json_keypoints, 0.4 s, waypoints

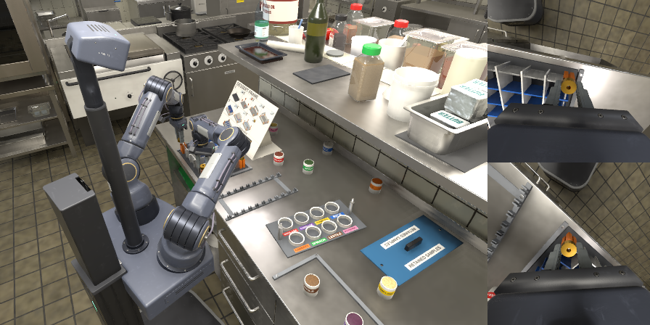R 434 204 97, 0 0 -100, -54 84 0, 29. L 498 474 97, 0 0 -100, 14 99 0, 29. Base. Camera -291 -810 1009, 56 58 -59, 71 -70 0
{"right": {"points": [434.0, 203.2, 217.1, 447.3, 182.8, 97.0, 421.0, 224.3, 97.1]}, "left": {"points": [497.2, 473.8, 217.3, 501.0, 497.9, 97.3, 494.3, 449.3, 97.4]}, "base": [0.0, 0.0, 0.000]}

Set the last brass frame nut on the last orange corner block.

{"right": {"points": [442.9, 209.6, 205.9, 453.7, 192.6, 85.8, 431.8, 226.8, 85.9]}, "left": {"points": [509.8, 470.8, 207.0, 512.0, 490.7, 87.1, 506.6, 451.8, 87.0]}, "base": [0.0, -0.1, 0.000]}
